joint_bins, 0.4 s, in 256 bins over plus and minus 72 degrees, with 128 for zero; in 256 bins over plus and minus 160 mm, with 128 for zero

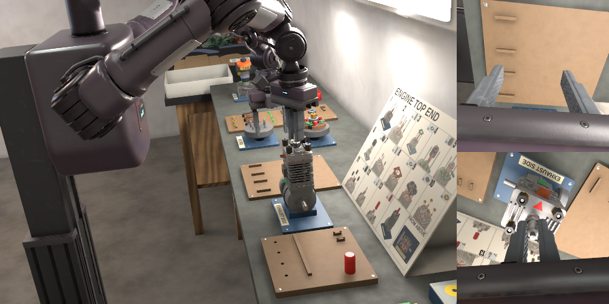R joints 123 8 -114 91 -70 31 142, 477 4 202, 0 0 -100, -50 86 0, 12. L joints 125 49 -131 112 -70 15 58, 454 255 128, 0 0 -100, 100 1 0, 69. Torso joints 753. Base. Camera 278 -1108 630, 3 93 -38, 99 -8 -11

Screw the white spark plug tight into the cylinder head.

128 128 128 127 128 128 128 59 128 128 128 128 128 128 128 161 128 128 128 128
